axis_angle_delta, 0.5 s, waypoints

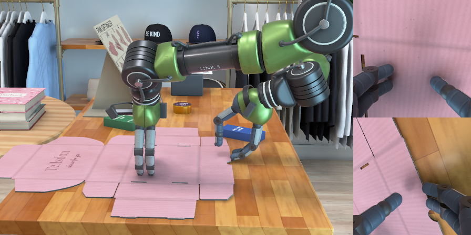R 306 -40 30, 46 -17 -87, -82 30 -49, 28, tips 0 -22 145, 12 22 147, -12 25 148. L 483 49 20, 1 1 -100, 0 -100 -1, 48, tips 0 33 146, 12 -33 147, -12 -33 147. Base. Camera 370 1125 422, 4 -96 -27, -100 -5 0

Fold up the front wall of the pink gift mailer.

right position: -0.5 0.1 -0.8; rotation: 0.17 -0.78 -0.60 0.2; gripper: 2.6; thumb: 0.0 0.0 0.0; index: 0.0 -0.1 -0.1; middle: 0.0 -0.5 -0.1
left position: -0.2 0.1 -1.3; rotation: 0.58 0.79 0.19 0.4; gripper: 5.9; thumb: 0.0 0.8 0.2; index: 0.0 -0.1 0.0; middle: 0.0 -0.2 0.1
base: 0.0 0.0 0.0
